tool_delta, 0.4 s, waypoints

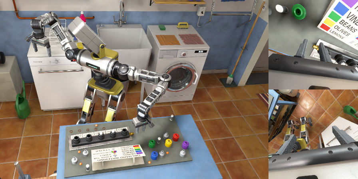R -565 898 1382, 0 100 0, -90 0 44, 110. L 135 1191 978, -1 100 0, -90 0 -44, 35. Base. Camera 1316, 5 65 76, 100 -8 0

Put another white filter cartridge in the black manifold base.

R500500500 L561388525501501491500 B500500500
